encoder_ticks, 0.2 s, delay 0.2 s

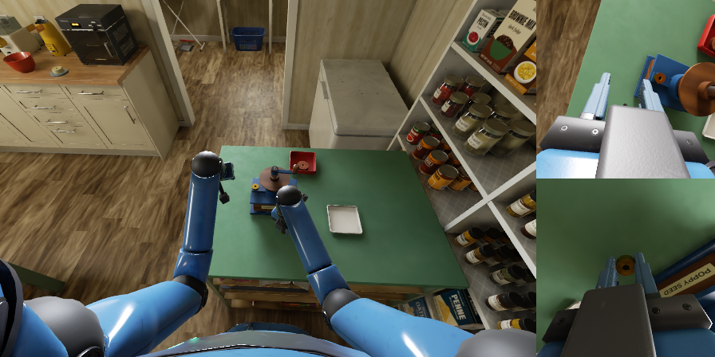R joints -24 14 87 0 -101 -124, 482 -34 66, 0 0 -100, 52 85 0, 27. L joints -4 14 112 -3 -95 15, 597 191 229, 51 2 -86, 18 -98 9, 44. Torso joints 845. Base. Camera 105 5 864, 61 4 -79, 6 -100 0
1773,2204,3041,2050,900,632,27,2003,2208,3317,2014,967,2215,44,845,0,0,2048

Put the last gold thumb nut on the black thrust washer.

1786,2312,3082,2049,759,432,16,2045,2162,3353,2042,1029,2050,44,845,0,0,2048
